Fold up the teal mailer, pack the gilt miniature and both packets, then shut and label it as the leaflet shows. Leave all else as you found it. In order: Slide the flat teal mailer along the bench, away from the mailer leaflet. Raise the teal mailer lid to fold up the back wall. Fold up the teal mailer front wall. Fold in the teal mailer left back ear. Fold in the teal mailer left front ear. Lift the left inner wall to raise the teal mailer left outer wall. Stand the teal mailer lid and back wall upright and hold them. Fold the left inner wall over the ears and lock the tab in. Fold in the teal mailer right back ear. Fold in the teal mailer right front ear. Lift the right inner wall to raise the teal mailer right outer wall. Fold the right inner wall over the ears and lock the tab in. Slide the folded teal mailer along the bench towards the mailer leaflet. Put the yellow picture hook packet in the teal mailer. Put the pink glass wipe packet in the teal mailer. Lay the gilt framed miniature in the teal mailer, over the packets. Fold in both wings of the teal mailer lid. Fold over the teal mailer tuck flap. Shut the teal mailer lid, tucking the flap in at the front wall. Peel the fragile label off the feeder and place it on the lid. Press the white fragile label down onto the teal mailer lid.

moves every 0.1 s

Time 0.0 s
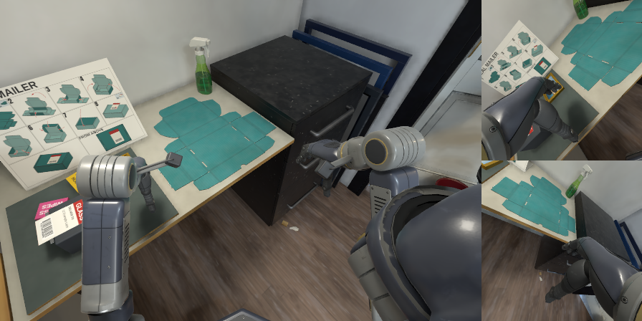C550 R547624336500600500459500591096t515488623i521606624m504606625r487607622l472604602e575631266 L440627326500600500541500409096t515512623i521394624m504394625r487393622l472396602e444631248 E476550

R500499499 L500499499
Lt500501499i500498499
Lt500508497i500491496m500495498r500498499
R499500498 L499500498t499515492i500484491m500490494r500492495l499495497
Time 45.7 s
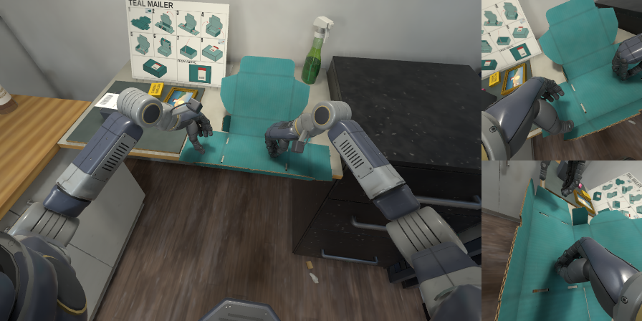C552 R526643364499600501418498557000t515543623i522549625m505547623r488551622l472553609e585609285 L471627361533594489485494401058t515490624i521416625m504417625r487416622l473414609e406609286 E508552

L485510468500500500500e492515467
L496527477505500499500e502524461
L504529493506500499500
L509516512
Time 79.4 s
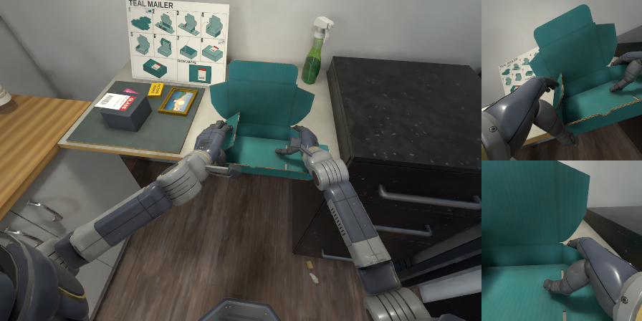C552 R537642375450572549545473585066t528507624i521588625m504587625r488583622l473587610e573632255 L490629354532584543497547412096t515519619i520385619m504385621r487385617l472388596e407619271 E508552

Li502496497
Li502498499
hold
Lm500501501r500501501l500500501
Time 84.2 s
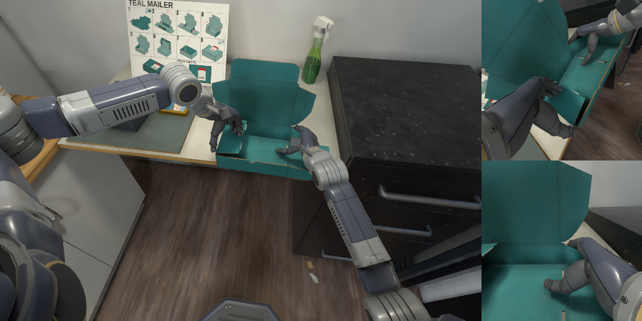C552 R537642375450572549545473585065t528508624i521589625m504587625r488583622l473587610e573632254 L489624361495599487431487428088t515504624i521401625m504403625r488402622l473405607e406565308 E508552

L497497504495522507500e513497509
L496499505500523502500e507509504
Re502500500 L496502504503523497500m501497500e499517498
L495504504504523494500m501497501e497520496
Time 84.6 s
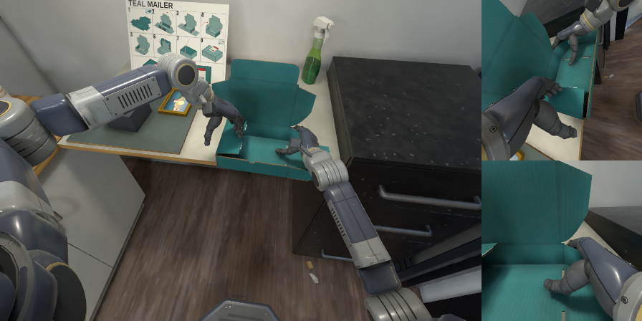C552 R537642375450571549545473585065t528508624i521589625m504587625r488583622l473587610e574631254 L487624363490599491411487456090t515505624i521401625m503400625r488401621l473404607e408568309 E508552

L494506505504523492500m501498501e497522495
L495506506504522490500
L496506506504521489500
L496507507503521488500m501500500
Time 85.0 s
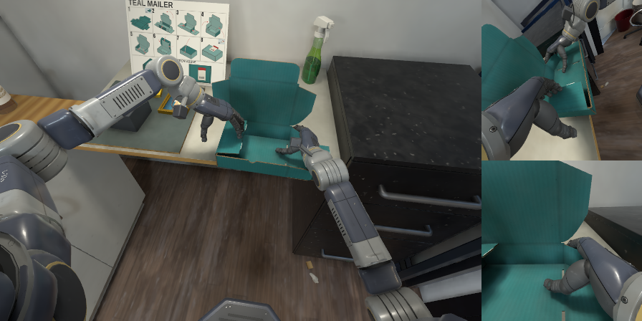C552 R537642375450572549545473585065t528508624i521589625m504587625r488583622l473587610e574632254 L485626366504600498401504487090t515505624i521401625m504399626r488401621l473404607e408578307 E508552

L497507508502521488500m500501500
L498507509502521489500
L499506509501520491500m500501500
L500504506500513495500m500501500
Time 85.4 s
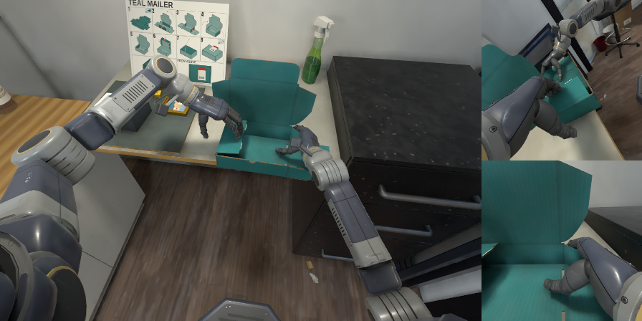C552 R537642375450572549545473585065t528508624i521589625m504587625r488583622l473587610e574632254 L485628370520598496403520516090t515505624i521401625m504400625r488401621l473404607e416584310 E508552

Lm500502500
hold
hold
hold
Lt500494500i500504500m500505500r500505500l500505502
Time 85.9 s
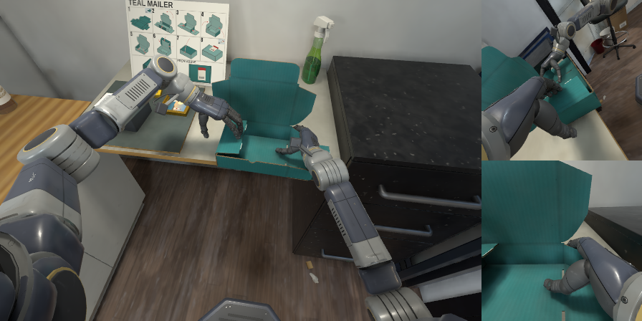C552 R537642375450572549545473585065t528508624i521589625m504587625r488583622l473587610e574632254 L485628370520598496404520518090t515505624i521401625m504400625r488401621l473404607e418584311 E508552

L501501499500500500500t500486500i500512500m500512500r500512500l500512503
L502501499t500487500i500512500m500512500r500512500l500510502
L502501499t500489500i500512500m500512500r500512500l499503500
L503501500500500499500i500505500m500511500r500505500
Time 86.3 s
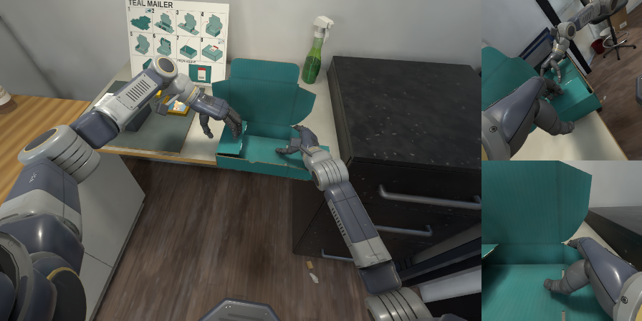C552 R537642375450572549545473585065t528508624i521589625m504587625r488583622l473587610e574632254 L485628370520598496404521518065t515491624i521414625m504410625r488414621l474418611e418584311 E508552

L504501499i500505500m500505500r500504500l499496498
L504501499m500505500l499496498e502499501
L505502499500500499500t500498500i500502500m500501500l499499498e502498502
L506502499t500492500i500504500m500501500
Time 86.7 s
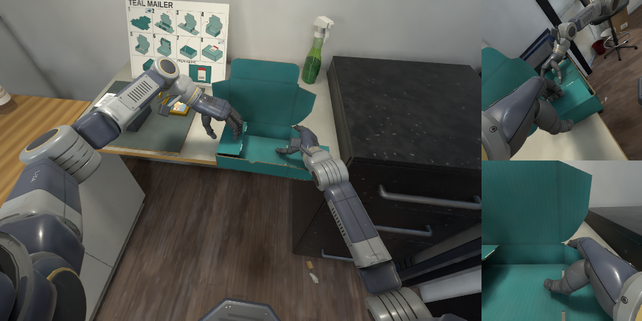C552 R537642375450572549545473585065t528508624i521589625m504587625r488583622l473587610e574632254 L487629370522597496404522518055t515488624i521419625m504418625r488418621l473417611e419584311 E508552

L505501499500500499500t500488499i500506499m500502500
L504501499t500501500i500499500m500501500
Lt500506500l500499500
Lt500508500
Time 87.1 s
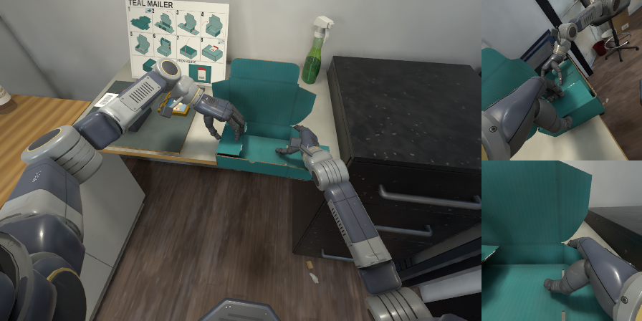C552 R537642375450572549545473585065t528508624i521589625m504587625r488583622l473587610e574632254 L489629370523597496404524518050t515484624i521420625m504419625r488418621l472416609e419585312 E508552

Li500498500
Lt500497500i500504500m500503501r500504500l500504500
L501505499500500503500t500495500i500502500m500500501
L502509499501501505500t500487499i500506500m500502500
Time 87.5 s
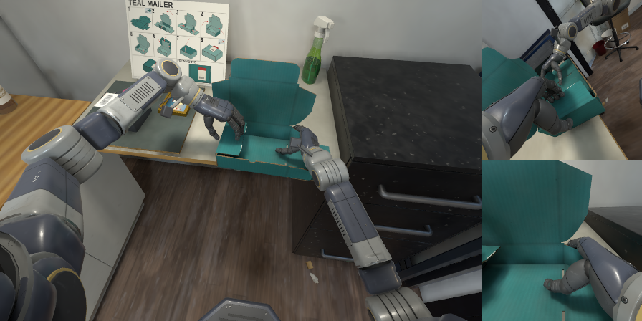C552 R537642375450572549545473585065t528508624i521589625m504587625r488583622l473587610e574632254 L489630370522598496404522518050t515485624i521421625m504419625r488421621l472419609e419585312 E508552

L503509499502502507500t501480497i500509499m500505499
L503507499502502509500i500510499m500506499r500504500l500504500
L504506498502502510500t500505501i499500500m500502501r500501500l501500500
L506507497502503510500t499505501i500503500m500503501r500503500l500504500
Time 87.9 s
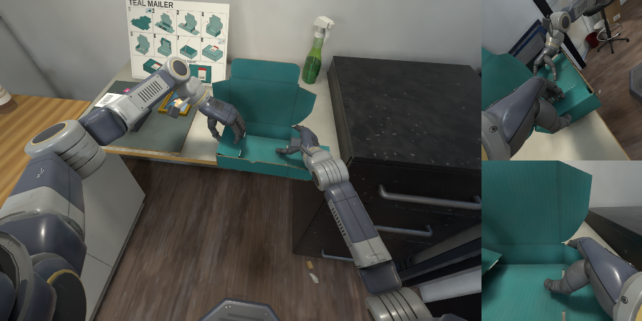C552 R537642375450572549545473585065t528508624i521589625m504587625r488583622l473587610e574632254 L489633370509600498403510521038t515478624i521426625m504424625r488424622l472422609e422582314 E508552

L505508497502504508500t500498500i500501500m500499500r500505500l500505500
L501509499502504507500t500491499i500503500m500501500
L498512499501504504500
L497514499500504501500i500503500r500502500
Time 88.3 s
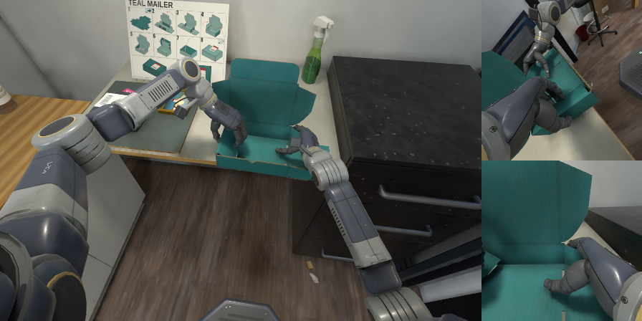C552 R537642375450572549545473585065t528508624i521589625m504587625r488583622l473587610e574632254 L489636369500600501404500526039t515479624i521427625m504424625r488428622l472427609e424581315 E508552

L498511499t500493499i500504500m500501500l500501500
Lt500494499i500505499m500502499r500502500l500502500
Lt500493499i500505499m500503500
Lt500491499i500505499m500503500r500502500l500502500
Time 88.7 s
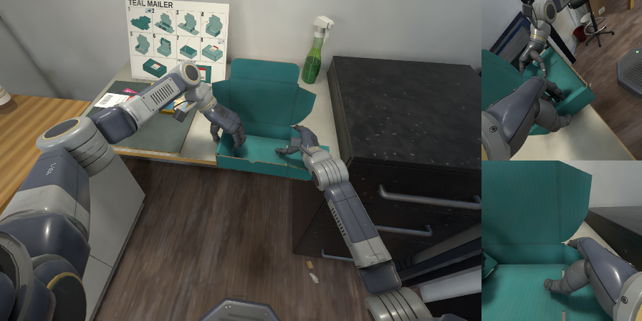C552 R537642375450572549545473585065t528508624i521589625m504587625r488583622l473587610e574632254 L488639369500600500404500528035t515477624i521429625m504426625r488430621l472428609e425582315 E508552

Lt501490498i500505499
Lt501489498i500507499m500502500l500502500
Lt501488498i500508499m500502500r500501500
Lt501487497m500502499r500501500
